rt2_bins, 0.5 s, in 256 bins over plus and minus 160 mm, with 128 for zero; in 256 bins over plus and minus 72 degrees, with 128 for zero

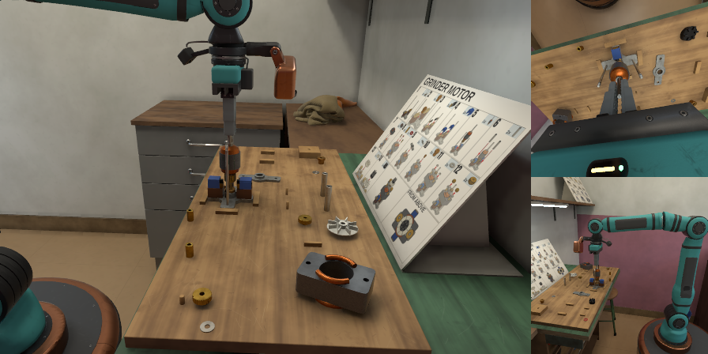R 568 181 174, 1 0 -100, -22 98 0, 8. Camera 807 -484 357, -22 90 -38, 97 25 2

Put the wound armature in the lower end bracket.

0 128 128 120 128 128 128 254
